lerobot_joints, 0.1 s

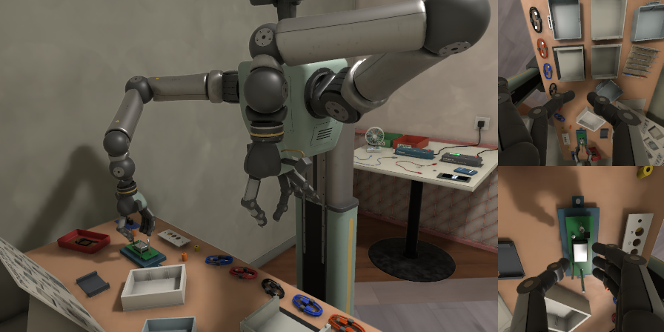R joints 95 47 -121 103 -65 0 -47, 476 -287 88, -7 -1 -100, -98 -19 7, 35, tips 0 -27 145, 23 26 147, 0 26 146, -23 25 147. L joints 144 60 -130 127 -82 24 -30, 414 323 345, 1 1 -100, 100 0 1, 18, tips 0 18 145, 23 -103 129, 0 -17 147, -23 -103 129. Torso joints 811. Base. Camera 814 805 645, -57 -76 -30, -79 61 -5
{"right_j1.pos": 94.6, "right_j2.pos": 46.8, "right_j3.pos": -120.7, "right_j4.pos": 102.6, "right_j5.pos": -65.4, "right_j6.pos": 0.0, "right_j7.pos": -46.6, "right_grip.pos": 28, "right_thumb_x.pos": 0.0, "right_thumb_y.pos": -27.2, "right_thumb_z.pos": 145.2, "right_index_x.pos": 23.0, "right_index_y.pos": 25.5, "right_index_z.pos": 146.8, "right_middle_x.pos": 0.0, "right_middle_y.pos": 25.9, "right_middle_z.pos": 146.2, "right_ring_x.pos": -23.0, "right_ring_y.pos": 25.3, "right_ring_z.pos": 146.7, "left_j1.pos": 144.1, "left_j2.pos": 59.7, "left_j3.pos": -130.4, "left_j4.pos": 127.2, "left_j5.pos": -81.9, "left_j6.pos": 23.8, "left_j7.pos": -29.9, "left_grip.pos": 14, "left_thumb_x.pos": 0.0, "left_thumb_y.pos": 18.5, "left_thumb_z.pos": 144.6, "left_index_x.pos": 23.0, "left_index_y.pos": -102.9, "left_index_z.pos": 128.7, "left_middle_x.pos": 0.0, "left_middle_y.pos": -17.1, "left_middle_z.pos": 146.8, "left_ring_x.pos": -23.0, "left_ring_y.pos": -102.9, "left_ring_z.pos": 128.7, "t1.pos": 810.6, "forward.pos": 0.0, "left.pos": 0.0, "turn_left.pos": 0.0}

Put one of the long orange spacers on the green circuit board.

{"right_j1.pos": 96.8, "right_j2.pos": 47.6, "right_j3.pos": -119.7, "right_j4.pos": 104.3, "right_j5.pos": -67.9, "right_j6.pos": 1.4, "right_j7.pos": -45.8, "right_grip.pos": 28, "right_thumb_x.pos": 0.0, "right_thumb_y.pos": -27.3, "right_thumb_z.pos": 145.3, "right_index_x.pos": 23.0, "right_index_y.pos": 25.2, "right_index_z.pos": 146.7, "right_middle_x.pos": 0.0, "right_middle_y.pos": 26.0, "right_middle_z.pos": 146.1, "right_ring_x.pos": -23.0, "right_ring_y.pos": 24.9, "right_ring_z.pos": 146.7, "left_j1.pos": 144.1, "left_j2.pos": 59.7, "left_j3.pos": -130.4, "left_j4.pos": 127.2, "left_j5.pos": -81.9, "left_j6.pos": 23.8, "left_j7.pos": -29.9, "left_grip.pos": 15, "left_thumb_x.pos": 0.0, "left_thumb_y.pos": 18.5, "left_thumb_z.pos": 144.5, "left_index_x.pos": 23.0, "left_index_y.pos": -102.5, "left_index_z.pos": 128.3, "left_middle_x.pos": 0.0, "left_middle_y.pos": -17.8, "left_middle_z.pos": 146.4, "left_ring_x.pos": -23.0, "left_ring_y.pos": -102.5, "left_ring_z.pos": 128.3, "t1.pos": 810.6, "forward.pos": -0.1, "left.pos": 0.0, "turn_left.pos": 0.0}
